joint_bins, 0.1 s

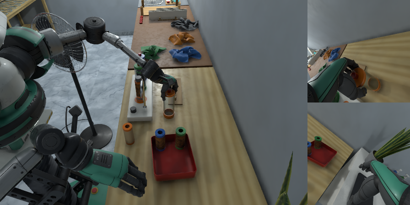R joints 72 80 -55 134 -112 80 -127, 420 -252 304, 0 0 -100, 100 0 0, 96, tips 15 -12 123, 21 106 124, 4 106 125, -13 107 122, -28 104 102. L joints 93 47 -106 91 51 -78 99, 576 282 140, -1 1 -100, -71 -71 0, 54, tips 15 -12 124, 21 -82 126, 4 -80 125, -13 -72 121, -28 -74 109. Torso joints 312. Base. Camera 532 -521 806, -3 75 -66, 100 0 -4

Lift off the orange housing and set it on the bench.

128 128 128 128 128 128 128 255 128 128 128 128 128 128 128 128 128 128 128 128 128 128 128 128 128 128 128 128 128 128 151 128 129 128 128 127 128 128 127 128 128 126 128 128 126 128 128 128 128 128
